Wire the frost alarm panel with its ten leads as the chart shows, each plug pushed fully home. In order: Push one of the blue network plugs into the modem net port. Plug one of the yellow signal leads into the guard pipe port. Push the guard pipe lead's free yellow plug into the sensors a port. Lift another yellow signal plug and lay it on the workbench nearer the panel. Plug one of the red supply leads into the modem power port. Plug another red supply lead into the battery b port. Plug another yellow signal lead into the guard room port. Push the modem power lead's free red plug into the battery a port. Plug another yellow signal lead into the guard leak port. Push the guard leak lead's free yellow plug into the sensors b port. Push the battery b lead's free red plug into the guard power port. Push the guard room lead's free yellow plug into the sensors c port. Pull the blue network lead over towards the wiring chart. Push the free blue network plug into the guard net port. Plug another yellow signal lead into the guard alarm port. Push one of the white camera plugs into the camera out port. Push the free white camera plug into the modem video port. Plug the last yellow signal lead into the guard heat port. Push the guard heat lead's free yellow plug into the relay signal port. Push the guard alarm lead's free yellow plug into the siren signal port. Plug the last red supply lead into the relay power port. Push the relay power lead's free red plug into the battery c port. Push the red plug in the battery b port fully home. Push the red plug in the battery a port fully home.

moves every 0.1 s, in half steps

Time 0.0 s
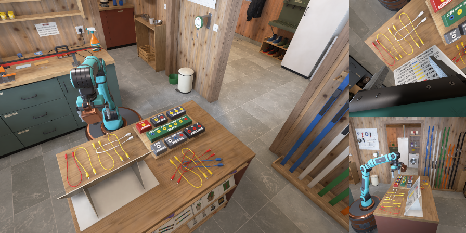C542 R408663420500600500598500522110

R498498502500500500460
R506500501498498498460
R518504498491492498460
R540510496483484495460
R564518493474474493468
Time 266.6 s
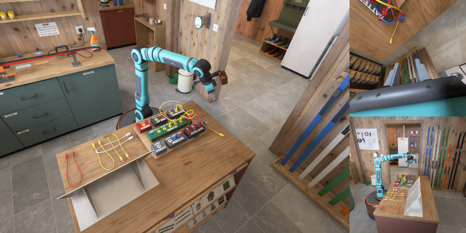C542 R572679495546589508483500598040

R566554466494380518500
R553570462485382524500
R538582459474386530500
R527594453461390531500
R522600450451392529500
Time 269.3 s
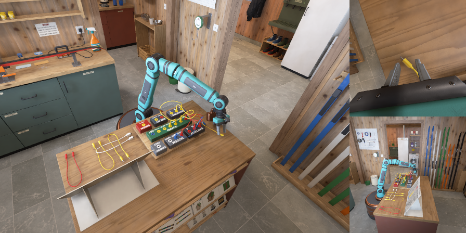C542 R592740471516594469411500453040

R498526502
hold
hold
hold
R498498500500498500460
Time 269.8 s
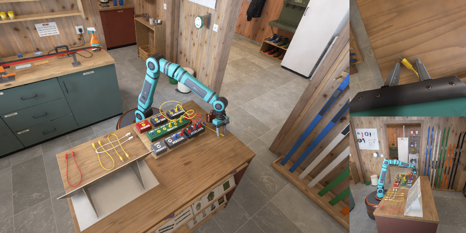C542 R592743472516594469412500453039

hold
hold
hold
R498494502
R496486503
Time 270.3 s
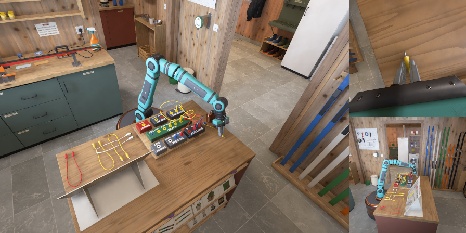C542 R592743471517594469412500453012

R496470503
R496452501
R498440500
R498442500
R498454500
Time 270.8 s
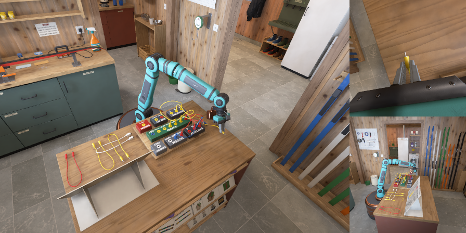C542 R592734472517594469412500453012

R498472502
hold
hold
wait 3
R497490505502502500500
R494480509
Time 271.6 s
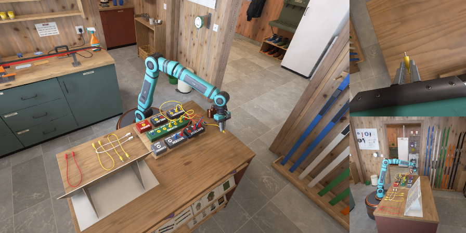C542 R592732472517594469412500453012

R491464516504504501500
R487448525507506503500
R485428536511508506500
R480414543514510507500
R478406550516516507500
